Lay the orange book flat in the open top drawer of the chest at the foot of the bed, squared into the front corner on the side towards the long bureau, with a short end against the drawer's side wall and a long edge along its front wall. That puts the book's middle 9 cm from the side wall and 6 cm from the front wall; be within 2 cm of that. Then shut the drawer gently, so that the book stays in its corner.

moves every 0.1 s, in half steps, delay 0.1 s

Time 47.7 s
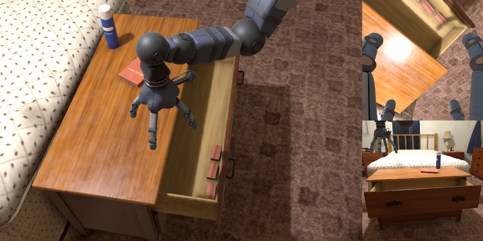C553 R480692396500600500473500404150t500414647i586500647m500586647r414500647e536649426

hold
Ri503500499r497500499
Ri511500495r489500495
Ri517500491r483500491
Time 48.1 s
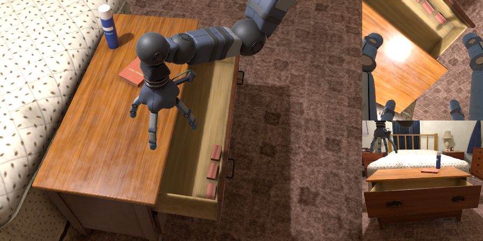C553 R480692396500600500473500404150t500414647i587500646m500586647r413500646e536649426

Ri521500487r479500487
Ri517500489r483500489
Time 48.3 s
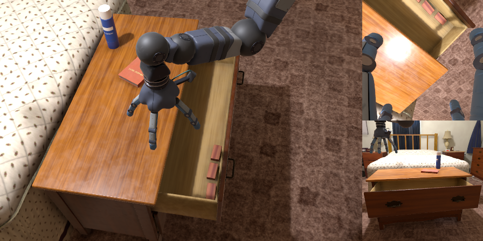C553 R480692396500600500473500404150t500414647i598500641m500586647r402500641e536649426

Ri511500492r489500492
Ri507500494r493500494
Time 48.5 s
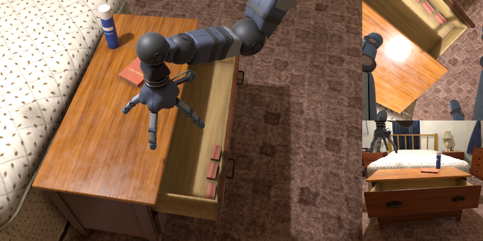C553 R480692396500600500473500404150t500414647i609500634m500586647r391500634e536649426

Ri504500496r496500496
hold
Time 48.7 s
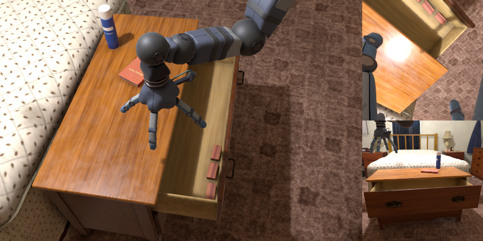C553 R480692396500600500473500404150t500414647i612500631m500586647r388500631e536649426

B502500496
B507500485
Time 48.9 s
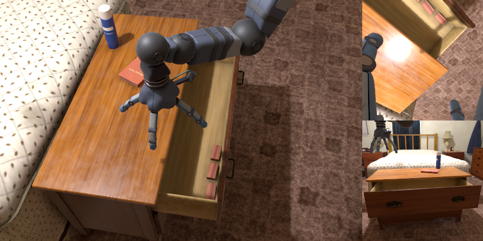C553 R480692396500600500473500404150t500414647i614500629m500586647r386500629e536649426

B513501470
B520501456
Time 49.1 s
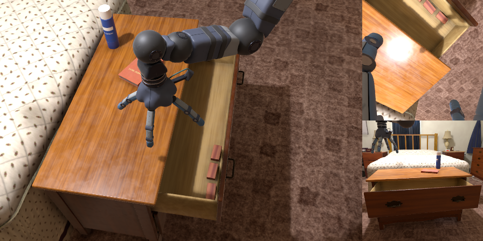C553 R477692399500600500470500405150t500414647i614500629m500586647r386500629e535649427

B526501444
B530500435
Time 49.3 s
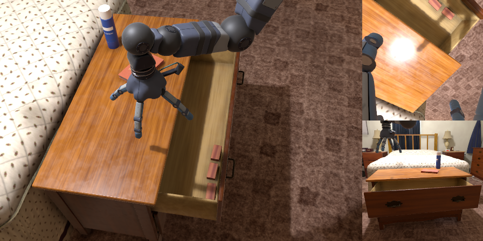C553 R469692407500600500464500407150t500414647i614500629m500586647r386500629e530649431

B532500429
B534500426
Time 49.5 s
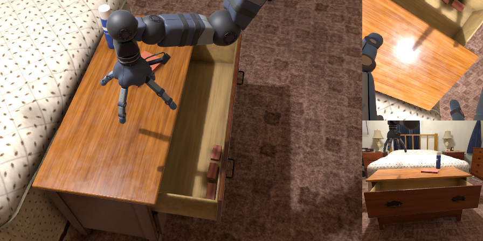C553 R459692420500600500454500411150t500414647i614500629m500586647r386500629e522649437

B533501427
B531501431
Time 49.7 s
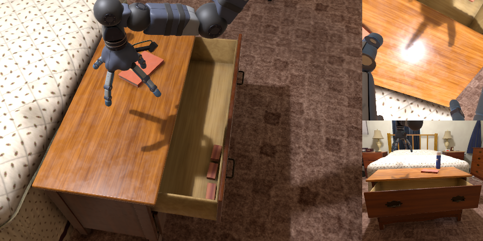C553 R449692435500600500445500417150t500414647i614500629m500586647r386500629e514649445

B528500438
B524500448
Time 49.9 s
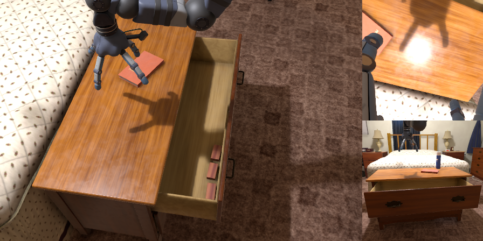C553 R442692450500600500436500423150t500414647i614500629m500586647r386500629e507649453

B518500461
B511501475
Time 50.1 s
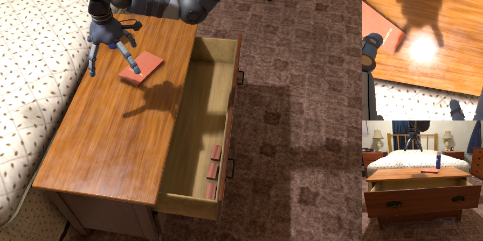C553 R438692461500600500431500428150t500414647i614500629m500586647r386500629e503649460

B504500489
hold
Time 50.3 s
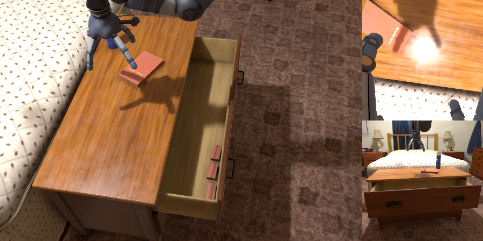C553 R437692466500600500429500430150t500414647i614500629m500586647r386500629e501649464

hold
hold
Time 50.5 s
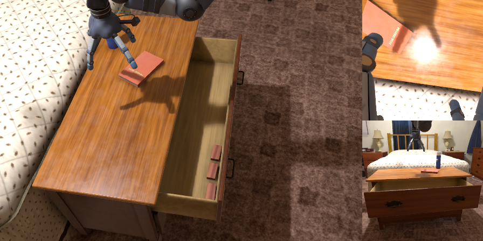C553 R437692466500600500429500430150t500414647i614500629m500586647r386500629e501649464

hold
hold
R506508512500514500500t500504500m500497500
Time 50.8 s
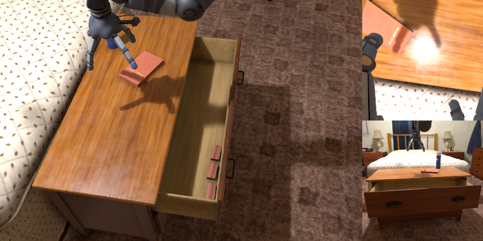C553 R437692465500600500429500430150t500414647i614500629m500586647r386500629e501649464

R512516524500526500500t500505500m500495500
R516520532500534500500t500505500
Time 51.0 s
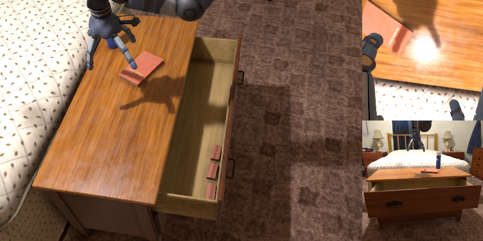C553 R437692466500600500426500432150t500415647i614500629m500585647r386500629e501650464

R514520534500538500500t500504500m500496500
R518522536500540500500t500503500m500496500
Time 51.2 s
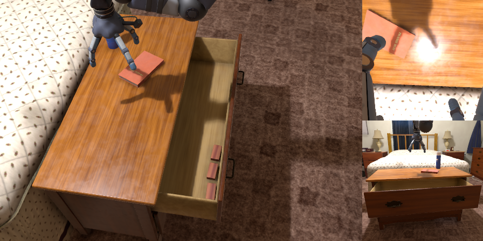C553 R439695470500600500419500442146t500419647i614500629m500581647r386500629e503651466

R518522536500540500500t500503500m500496500
R518522536500538500500m500499500
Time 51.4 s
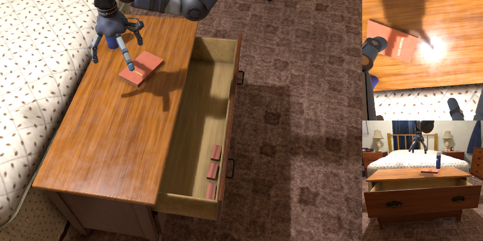C553 R441697474500600500411500455141t500421647i614500629m500579647r386500629e505652467

R516524535500538500500t500505501i500500501m500492501r500500501
R516524535500538500500t500499500m500500499
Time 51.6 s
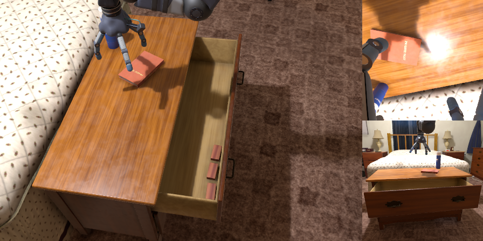C553 R443699477500600500405500468138t500423647i614500629m500577647r386500629e507653468

R516524535500538500500t500501500m500499500
R516524532500538500500t500499499m500503499
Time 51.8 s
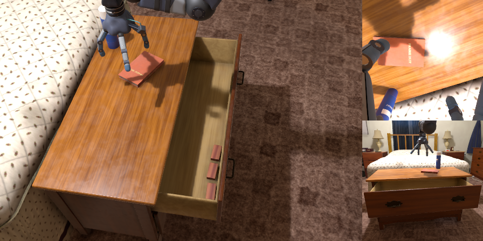C553 R444702481500600500402500482132t500425647i615500629m500573647r385500629e509654470

R514526531500540500500
R514528531502540501500
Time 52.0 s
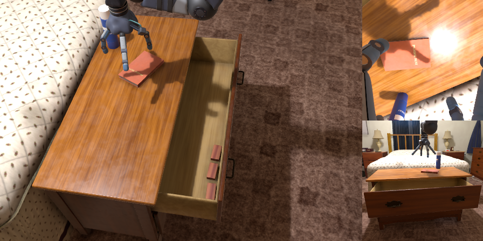C553 R446705485500600499400500497134t500424647i614500629m500575647r386500629e510654471

R515530529501538498500i500500499r500500499
R513530525500538500500
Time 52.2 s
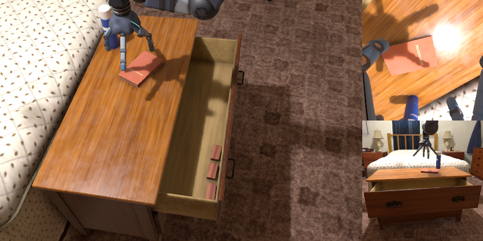C553 R448708488500600500401500512136t500424646i614500630m500576647r386500630e512655472

R511530526500538500500i501500499r499500499
R512534524500538500500
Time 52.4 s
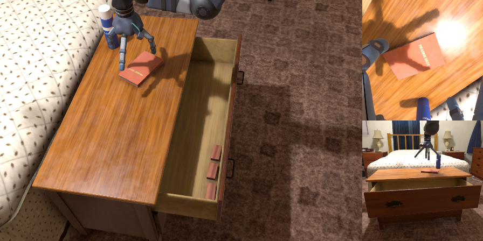C553 R449711491500600500403500526136t500424646i613500630m500576647r387500630e513655473

R510536523502538501500
R509536517502536501500
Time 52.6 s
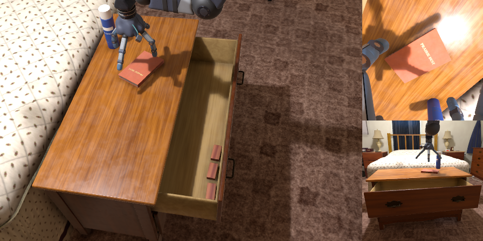C553 R450714494500600500408500539136t500424646i615500629m500576647r385500629e514656473

R508532516500530500500
R503518510500518500500
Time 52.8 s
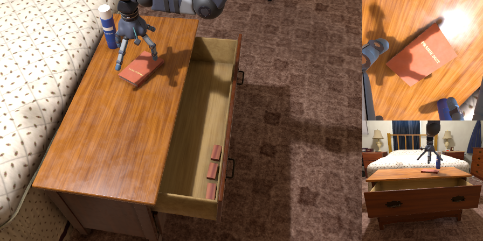C553 R451718496500600500414500552136t500424646i615500629m500576647r385500629e515656474

hold
hold
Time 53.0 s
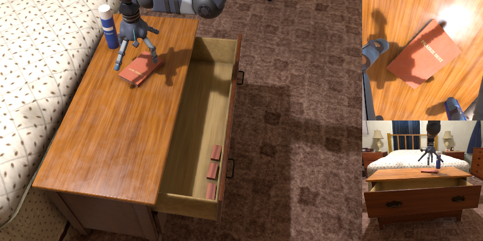C553 R452721497500600500419500558136t500424646i615500629m500576647r385500629e515656474

hold
R500516500t500504500m500496500
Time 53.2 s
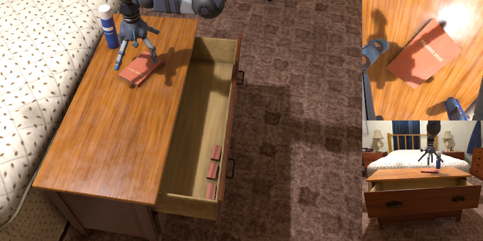C553 R452721497500600500419500558136t500424646i615500629m500576647r385500629e515656474

R500532500t500507500m500493500
R501542498t500510500m500495500
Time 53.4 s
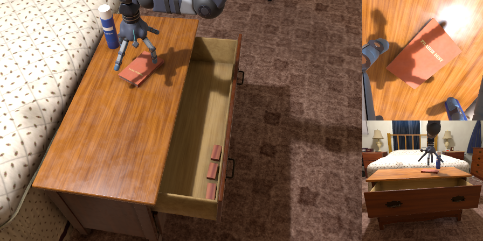C553 R452722497500600500419500558134t500425646i615500629m500575647r385500629e515656474

R500548500t500503500m500495500
R500552500m500495500
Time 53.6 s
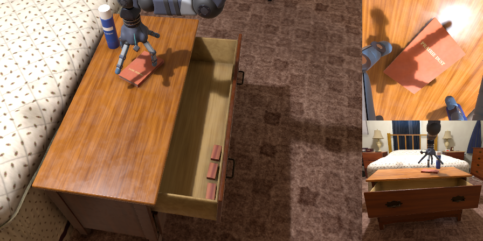C553 R452726497500600500419500558124t500431646i615500629m500571646r385500629e514656475

R498550499t500499500
R498544499t500502500m500497500
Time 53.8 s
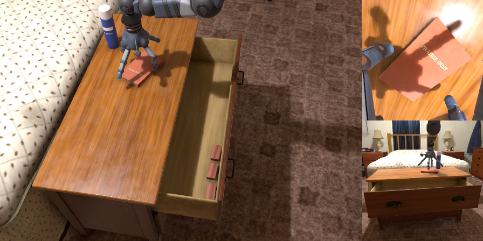C553 R452732497500600500419500558121t500431646i615500629m500568646r385500629e513655475

R500536500t500504500
R500522500t500504501i499500501m500493501r501500501
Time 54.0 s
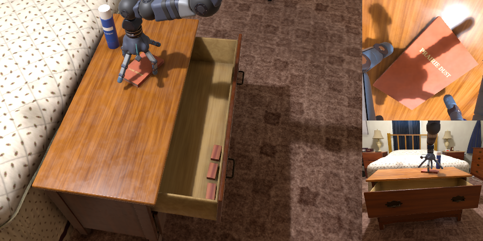C553 R452737497500600500419500558118t500432646i615500629m500566646r385500629e512654475

Rt500500501i499500500m500499500r501500500
Rt500500501m500498500
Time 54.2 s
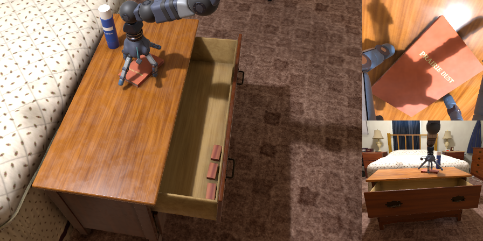C553 R452740497500600500419500558114t500434647i615500629m500565647r385500629e511654476

Rt500500499i501500499m500502500r499500499
Rt500501499m500499500
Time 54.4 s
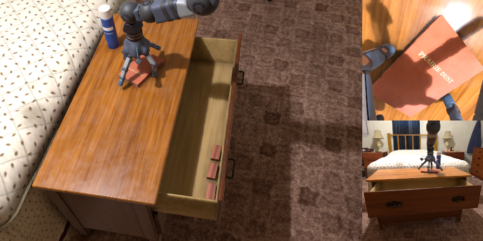C553 R452740497500600500419500558113t500434647i613500630m500563647r387500630e511654476

Rt500504499i501500500m500495500r499500500
Rt500505500m500496500
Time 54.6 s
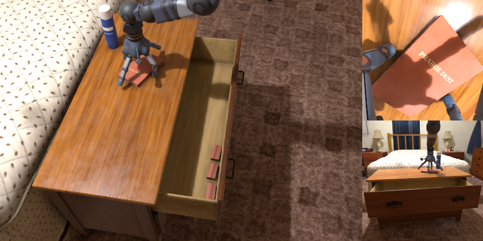C553 R452740497500600500419500558112t500435647i615500628m500563647r385500628e511654476

Rt500505500m500495500
Rm500495500
